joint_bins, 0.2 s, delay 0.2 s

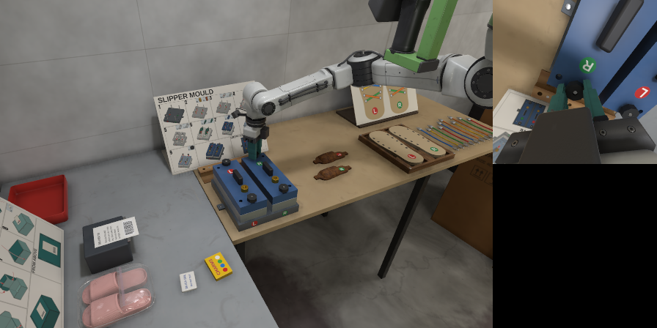R joints -2 78 -103 83 79 -76 -132, 807 360 82, 0 0 -100, -64 77 -1, 29. Torso joints 489. Base. Camera -56 762 717, 75 -32 -58, -39 -92 1

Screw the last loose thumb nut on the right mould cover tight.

127 124 134 126 124 122 217 54 128 128 128 128
